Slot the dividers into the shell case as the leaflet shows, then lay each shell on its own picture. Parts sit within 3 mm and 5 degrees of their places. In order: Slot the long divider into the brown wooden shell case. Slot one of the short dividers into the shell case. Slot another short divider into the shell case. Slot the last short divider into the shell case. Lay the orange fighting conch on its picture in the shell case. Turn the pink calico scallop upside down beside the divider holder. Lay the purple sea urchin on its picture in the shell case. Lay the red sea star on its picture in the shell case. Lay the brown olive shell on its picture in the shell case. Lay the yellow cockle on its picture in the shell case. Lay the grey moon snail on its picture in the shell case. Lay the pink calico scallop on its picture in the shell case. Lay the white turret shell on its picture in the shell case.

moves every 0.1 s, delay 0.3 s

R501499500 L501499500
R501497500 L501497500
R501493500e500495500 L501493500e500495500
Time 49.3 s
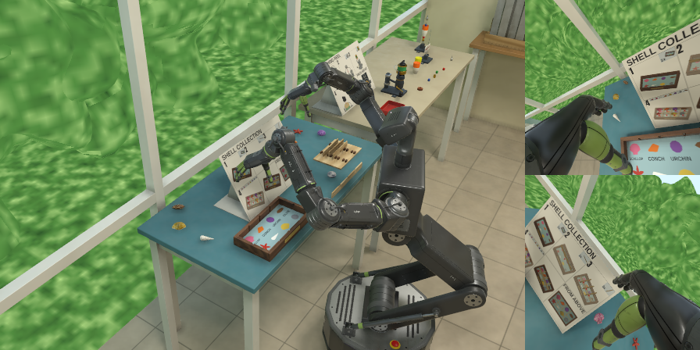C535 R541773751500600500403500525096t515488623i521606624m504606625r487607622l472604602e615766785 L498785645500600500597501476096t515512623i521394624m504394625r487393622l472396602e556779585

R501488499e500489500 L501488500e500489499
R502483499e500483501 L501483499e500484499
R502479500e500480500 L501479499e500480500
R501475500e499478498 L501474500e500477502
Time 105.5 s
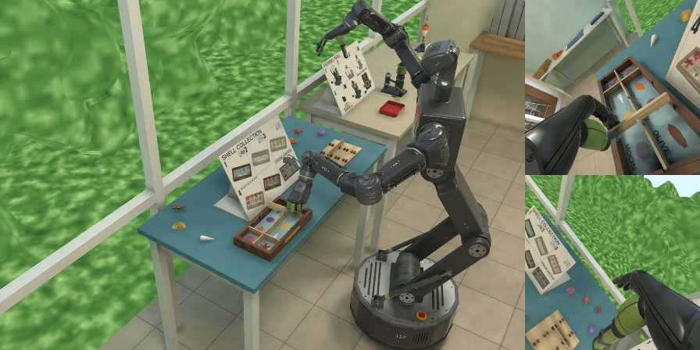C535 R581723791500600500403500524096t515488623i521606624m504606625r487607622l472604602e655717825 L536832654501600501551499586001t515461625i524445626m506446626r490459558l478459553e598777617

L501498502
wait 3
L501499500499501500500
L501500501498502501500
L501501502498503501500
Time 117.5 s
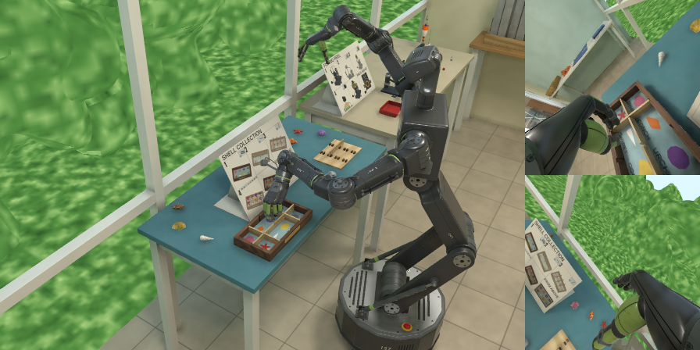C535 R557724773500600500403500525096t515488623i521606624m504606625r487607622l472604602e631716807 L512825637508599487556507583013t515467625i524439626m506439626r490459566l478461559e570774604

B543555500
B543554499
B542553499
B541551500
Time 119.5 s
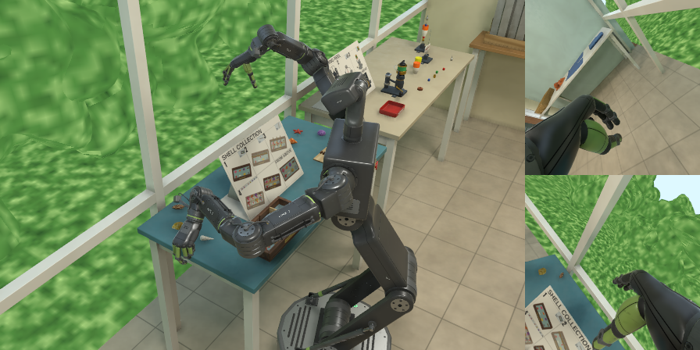C535 R484723716499600500403499525096t515488623i521606624m504606625r487607622l472604602e557716750 L438825581507599487556507583013t515467625i524439626m506439626r490459566l478461559e496774547

hold
hold
R501499499
R500500497498500500500
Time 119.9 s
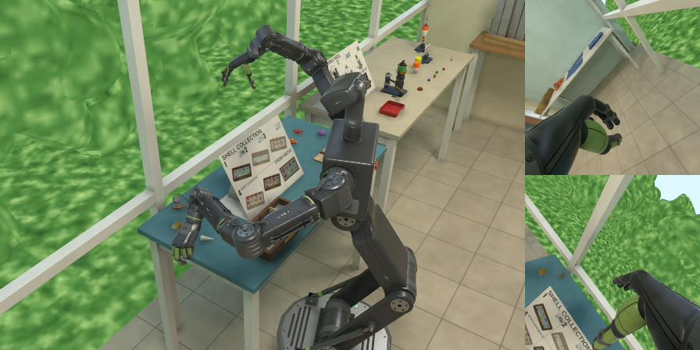C535 R483724716500600500403500525096t515488623i521606624m504606625r487607622l472604602e557716750 L437825580508599487556506583013t515467625i524439626m506439626r490459566l478461559e496774547

R498502493494500500500
R498503489491501501500
R497503485488501501500e500502501
R497503481484501501500e501501501
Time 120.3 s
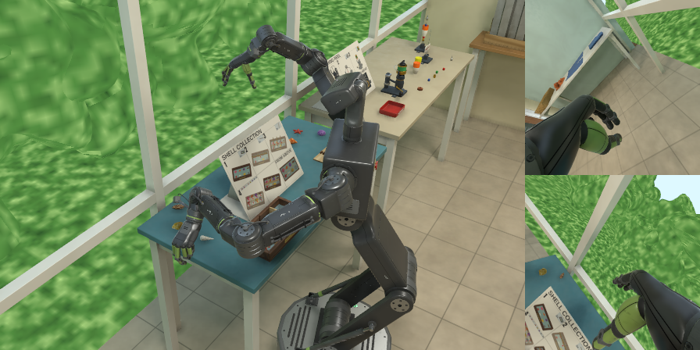C535 R483724715500600499403500525096t515488623i521606624m504606625r487607622l472604602e557716750 L438825580508599487556506583013t515467625i524439626m506439626r490459566l478461559e496774547

R497502477481503500500e499504502
R496501473477504499500e497505502
R496499470473504498500e498506503
R497497469470505496500e499508504
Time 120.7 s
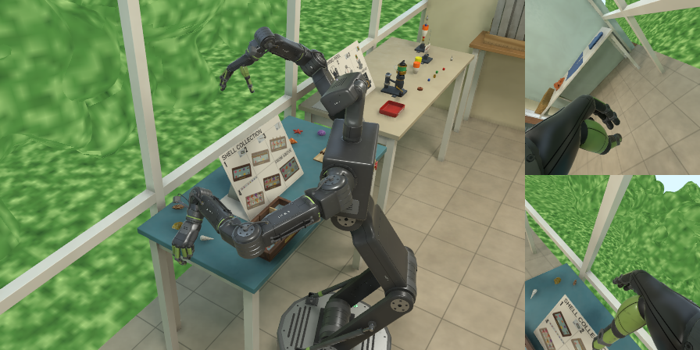C535 R481725708498598481403503526096t515488623i521606624m504606625r487607622l472604602e557718751 L438825580508599487556506583013t515467625i524439626m506439626r490459566l478461559e496774547

R498493468466507494500e499508504
R498488468463508492500e499508504
R497483469460509489500e498509504
R496477473457511485500e498510504
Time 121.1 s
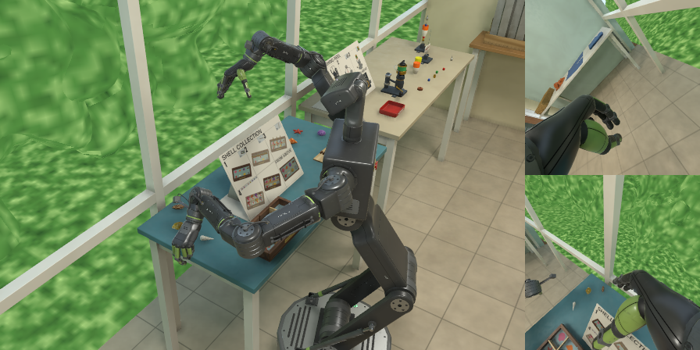C535 R479725694499583445405517528096t515488623i521606624m504606625r487607622l472604602e556720752 L438825580508599487556506583013t515467625i524439626m506439626r490459566l478461559e496774547

R494473479453512481500e499511505
R491469487451512477500e499512505
R487467496449513473500e499512505
R483468506447513470500e499512505
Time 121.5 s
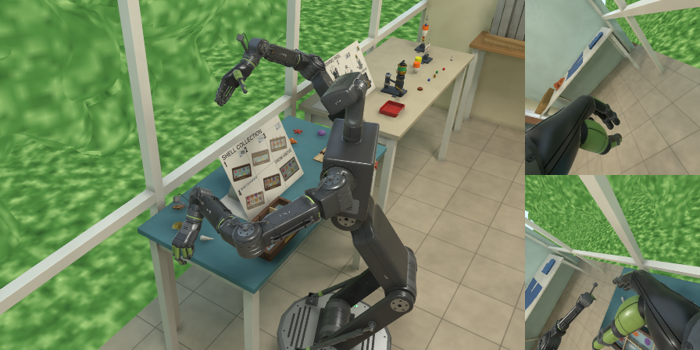C535 R477716679498537407415548521096t515488623i521606624m504606625r487607622l472604602e556724754 L438825580508599487556506583013t515467625i524439626m506439626r490459566l478461559e496774547

R480473515446512466500e500512505
R477480523446510463500e500512505
R475487528445509461500
R477491530446509462500
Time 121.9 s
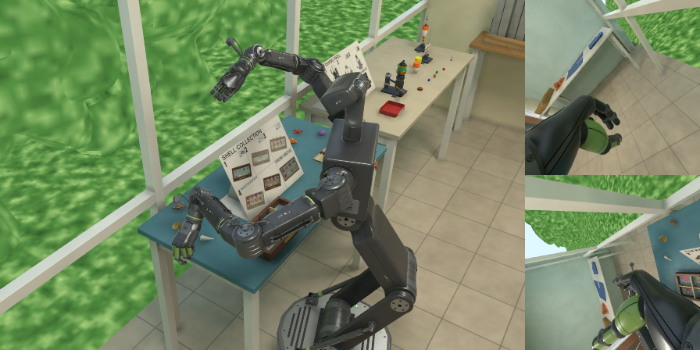C535 R470700676480465408442580483096t515488623i521606624m504606625r487607622l472604602e556728756 L438825580508599487556506583013t515467625i524439626m506439626r490459566l478461559e496774547

R486492524450508466500
R498490515456507472500
R506492509460507476500
R508498509461508476500
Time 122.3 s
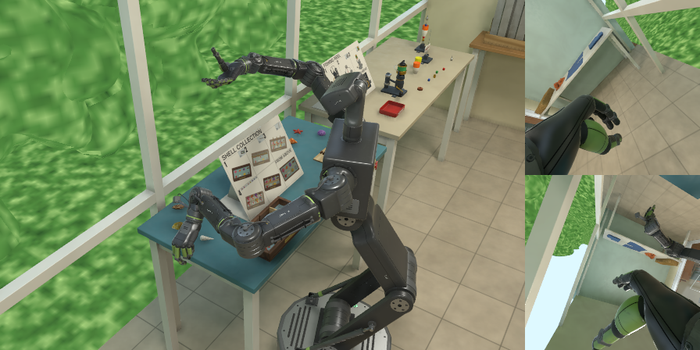C535 R457692690437432462479562424096t515488623i521606624m504606625r487607622l472604602e557733758 L438825580508599487556506583013t515467625i524439626m506439626r490459566l478461559e496774547

R509507511461508476500
R511514512462509477500e510492501
R513520513463511478500e511490500
R514518515464513480500e510488498
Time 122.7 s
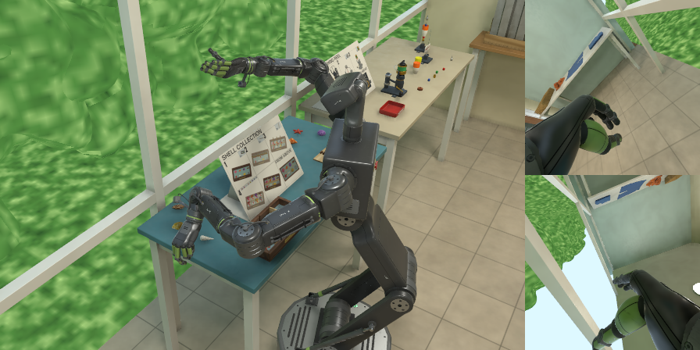C535 R456690697411454509485510402096t515488623i521606624m504606625r487607622l472604602e562729759 L438825580508599487556506583013t515467625i524439626m506439626r490459566l478461559e496774547

R511506519468516483500e505486495
R506488521475517486500e498482490
R504478518482515487500e494480487
R506476511485512486500e493479485
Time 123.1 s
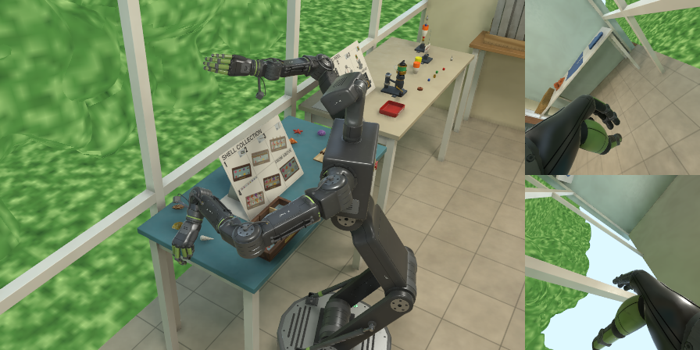C535 R461700704407499537466463414096t515488623i521606624m504606625r487607622l472604602e567725759 L438825580508599487556506583013t515467625i524439626m506439626r490459566l478461559e496774547

R510480505486509486500e494480485
R514485499487507485500e495481486
R517493497486506484500e495484486
R516508499480507481500
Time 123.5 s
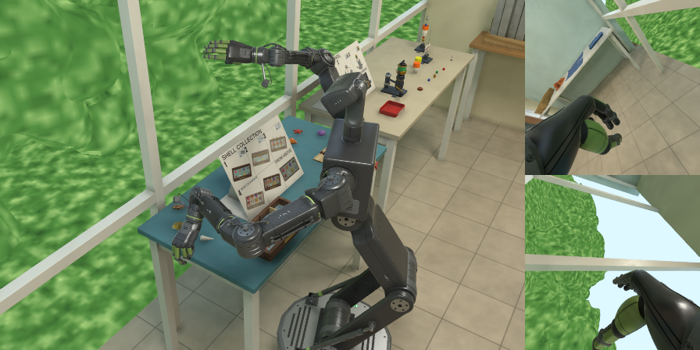C535 R464694713421533552439449439096t515488623i521606624m504606625r487607622l472604602e565717754 L438825580508599487556506583013t515467625i524439626m506439626r490459566l478461559e496774547

R513526505473511478500
R511536509471515478500
R510539510473517479500
R511534509477517482500
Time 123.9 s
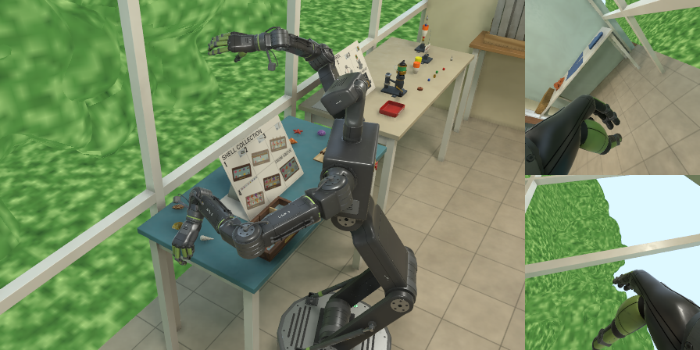C535 R470694712438563547421454459096t515488623i521606624m504606625r487607622l472604602e564710749 L438825580508599487556506583013t515467625i524439626m506439626r490459566l478461559e496774547

R512528506480515484500
R512523504483514486500
R511519503487512488500
R510515503490510489500 L501499500
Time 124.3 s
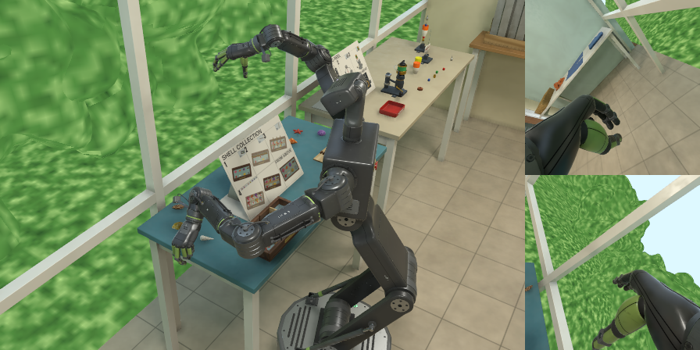C535 R475711715472593524404472496096t515488623i521606624m504606625r487607622l472604602e561712749 L437825580508599487556506583013t515467625i524439626m506439626r490459566l478461559e496774547

R508511502492508491500
R506508501494506494500
R505505501497504496500
R504501500499502498500
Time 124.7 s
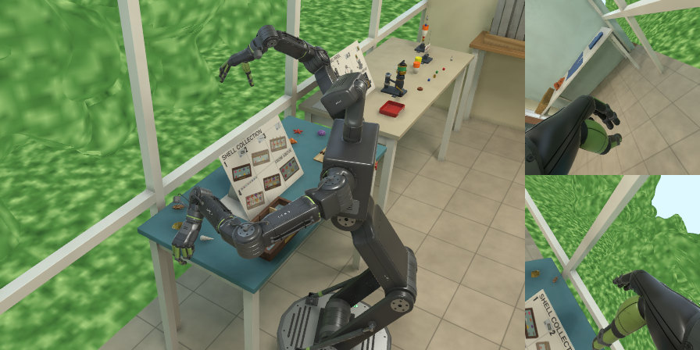C535 R481721716493600506402492518096t515488623i521606624m504606625r487607622l472604602e560714749 L438825580508599487556506583013t515467625i524439626m506439626r490459566l478461559e496774547

R502499499
hold
R501499500
hold
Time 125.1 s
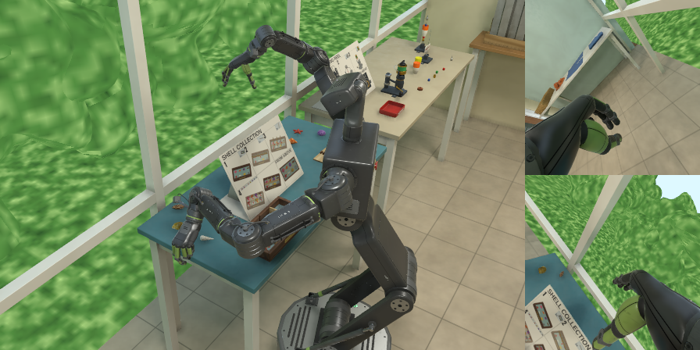C535 R483724716500600500403500525096t515488623i521606624m504606625r487607622l472604602e559714750 L438825580508599487556506583013t515467625i524439626m506439626r490459566l478461559e496774547

hold
hold
R502498500
R503498500
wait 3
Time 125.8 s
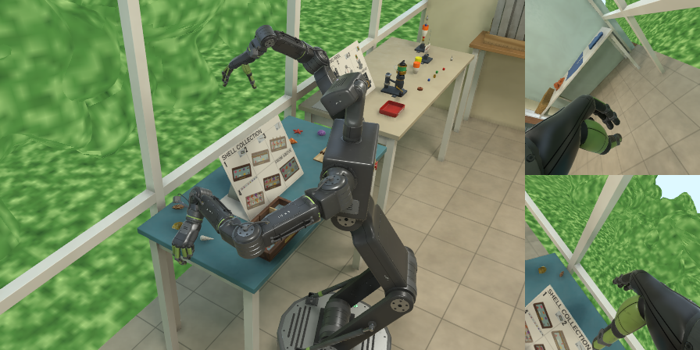C535 R483724716500600500403500525096t515488623i521606624m504606625r487607622l472604602e559714749 L438825580508599487556506583013t515467625i524439626m506439626r490459566l478461559e496774547

hold
Ri501500500r500493501l500499501
Ri502500500m501500500r500467498l502482507
Rm502500500r502438474l505451500
Ri502500500r502445453l507437474
Rr503468451l505456454
Rl503483458
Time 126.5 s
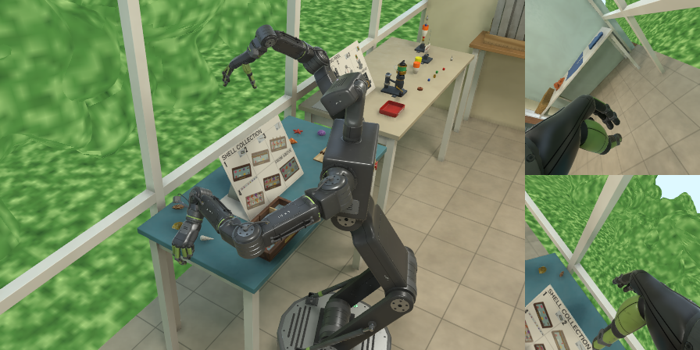C535 R483723716500600500403500525096t515488623i522605624m504606625r487596623l472600604e559714750 L438825580508599487556506583013t515467625i524439626m506439626r490459566l478461559e496774547

Rr500499491l500499480
Rr500500498l501500497
R504501502t500510501i500486501m500489500r500501496l501501498
R510507506500501500500t500512501i500485501m500488500
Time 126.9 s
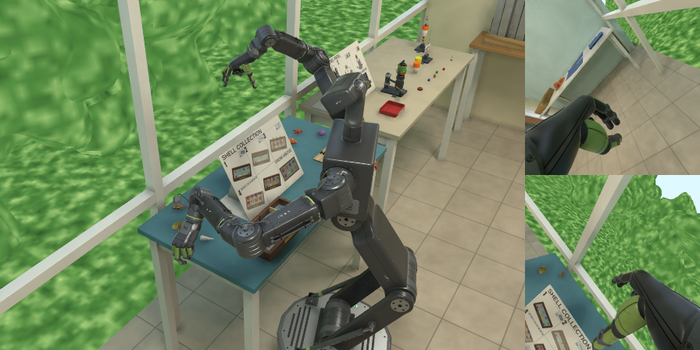C535 R483723716500600500403500525096t515488623i524605624m506606625r490540572l478538566e559714750 L438825580508599487556506583013t515467625i524439626m506439626r490459566l478461559e496774547

R519514513500502500500t500513501i500487500m500488500
R529522521500503500500t500512500i500489500m500488500l500500499
R536528526500503500500t500513500i500488500m500488500
R540532529499503500500t500512500i500488500m500488500
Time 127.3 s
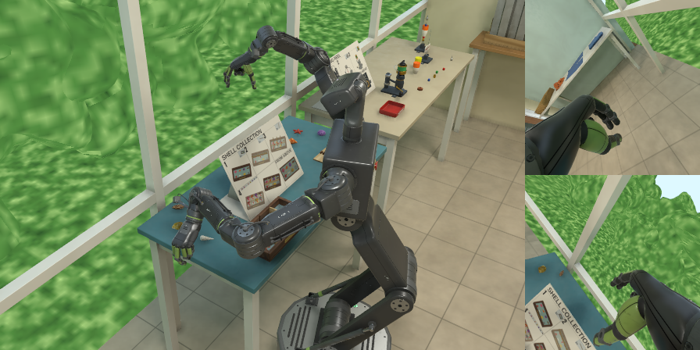C535 R484725717500600500403500525085t515496624i524594626m506598625r490540567l479539561e561715751 L438825580508599487556506583013t515467625i524439626m506439626r490459566l478461559e496774547

R541533530499503500500t500512500i500488500m500488500
R540533529500503499500t500511500i500488500m500488500
R540533529500503499500t500510500i500488500m500488500
R540533529500503499500t500509500i500488500m501488500
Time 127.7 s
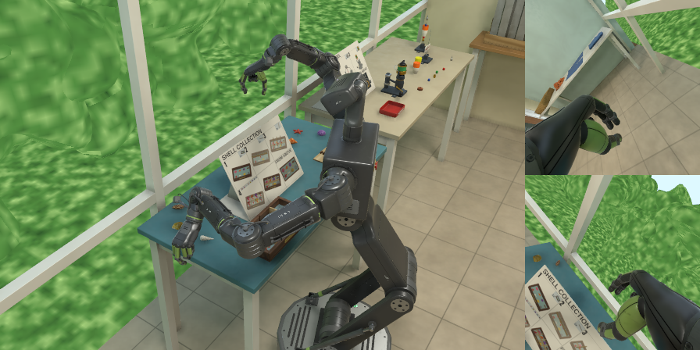C535 R499737728499600500404499530056t515511624i524580625m506584625r490540566l479539560e575727762 L438825580508599487556506583013t515467625i524439626m506439626r490459566l478461559e496774547

R541533528500504499500t500510500i500494500m501488500
R541533528500504500500t500510500i500496500m500494500
R540533528500503500500t500504500m500496500
R540533528500503499500t500504500
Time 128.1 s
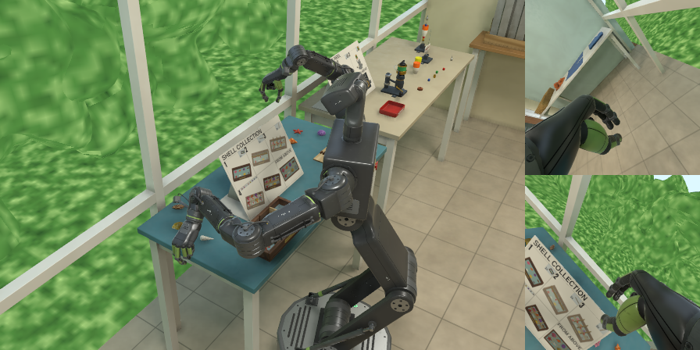C535 R516753741500600500406500534029t515523624i524565626m506569626r490540566l479539560e594744768 L438825580508599487556506583013t515467625i524439626m506439626r490459566l478461559e496774547

R540533529500503499500t500504499i499496499m500496499e545541481
R540533528500503500500t500502500i500499500m500499500e544542475
R540533528501503500500e540539471
R541533528501504499500e537535468
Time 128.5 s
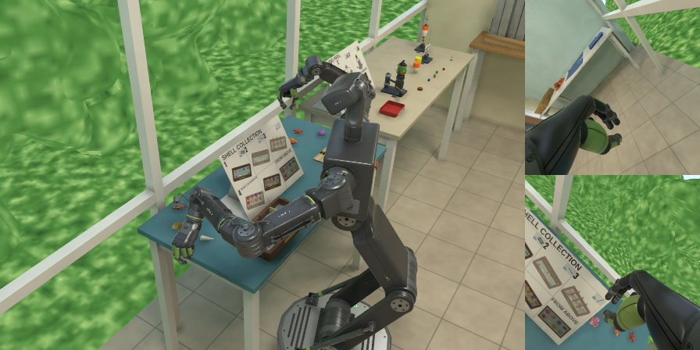C535 R534768754500600499408500539016t515531625i524561626m507562626r490540566l479539560e616762765 L438825581508599487556506583013t515467625i524439626m506439626r490459566l478461559e496774547

R540533528500504500500i500501500e534531465
R540533528500503500500e529527464
R540533528500503500500e524524465
R540533529500504500500e519520468
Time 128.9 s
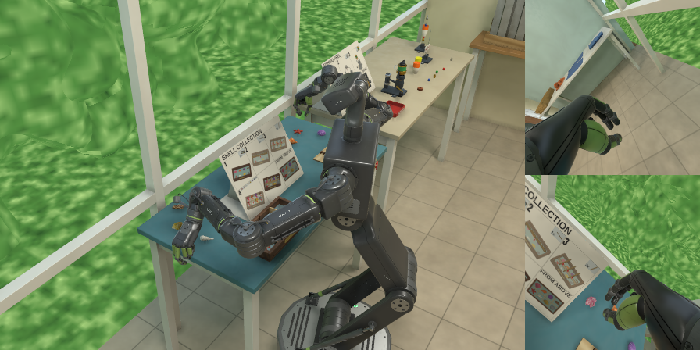C535 R552784767500600500410500544013t515533625i524560626m507560625r490540566l479539560e634779752 L438825581508599487556506583013t515467625i524439626m506439626r490459566l478461559e496774547

R540533529500504499500e515516471
R540533528501503500500e512514473
R540533528501503500500e509512477
R540533528500504500500e505510483
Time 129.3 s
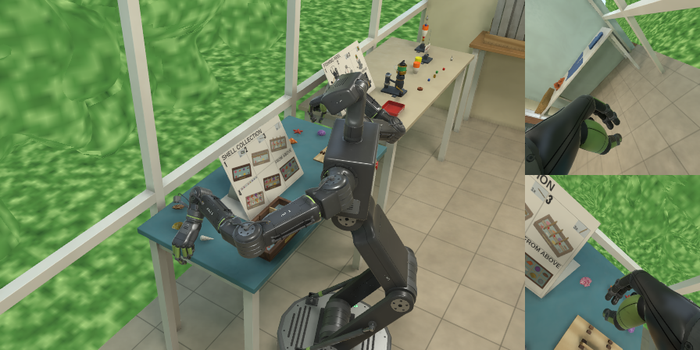C535 R569799780500600499413500549013t515532625i524561625m507560626r490540566l479539560e645790737 L438825580508599487556506583013t515467625i524439626m506439626r490459566l478461559e495774547

R538533528501504500500e502508488
R537533527501503500500e504503491
R532531522501503500500e507494495
R522527515e508490497
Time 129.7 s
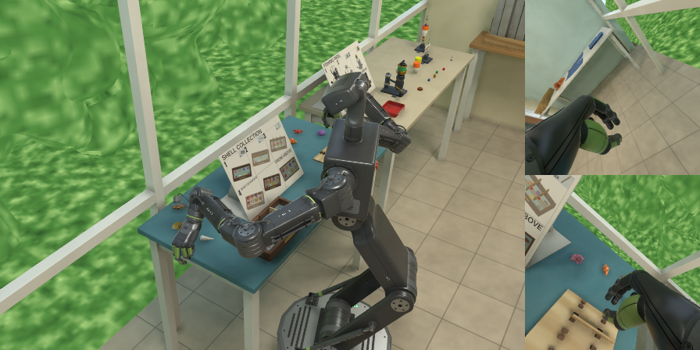C535 R587814792500600499415500553013t515532625i524561625m507560626r490540566l479539560e649795727 L438825580507599487556506583013t515467625i524439626m506439626r490459566l478461559e495774547

R512520508e505493499
R505512503500501499500e503496499
R501505500e502497500
hold
